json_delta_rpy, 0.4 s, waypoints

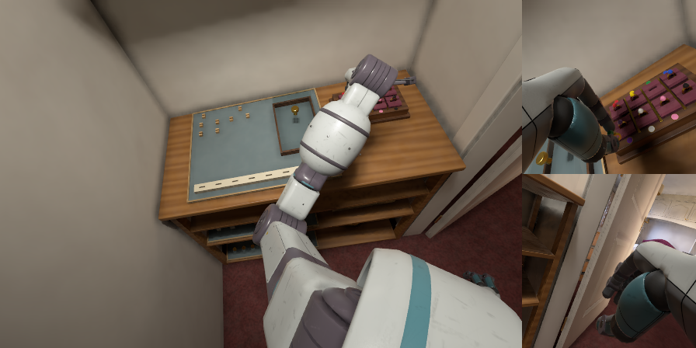R 428 -70 623, 56 12 -82, 83 -17 53, 30, tips 21 33 154, 30 83 155, 6 83 154. L 736 428 937, 8 6 -99, -80 -59 -10, 0, tips 21 -43 153, 24 -70 155, 9 -55 79. Base. Camera 61 249 1604, 38 40 -83, 51 -84 -18

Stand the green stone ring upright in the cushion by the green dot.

{"right": {"position": {"x": 0.1, "y": 0.0, "z": 0.2}, "rotation": {"roll": 0.1, "pitch": 0.0, "yaw": 0.1}, "thumb": {"thumb_x": -0.1, "thumb_y": 0.0, "thumb_z": 0.0}, "index": {"index_x": 0.0, "index_y": -0.4, "index_z": -0.4}, "middle": {"middle_x": 0.0, "middle_y": 0.2, "middle_z": 0.1}}, "left": {"position": {"x": 112.8, "y": -14.8, "z": -20.7}, "rotation": {"roll": 0.1, "pitch": -0.4, "yaw": -0.9}, "thumb": {"thumb_x": 1.1, "thumb_y": -9.4, "thumb_z": -2.7}, "index": {"index_x": 1.0, "index_y": 9.1, "index_z": -2.9}, "middle": {"middle_x": 0.0, "middle_y": 0.0, "middle_z": -0.2}}, "base": {"forward": 0.1, "left": 0.0, "turn_left": 0.0}}
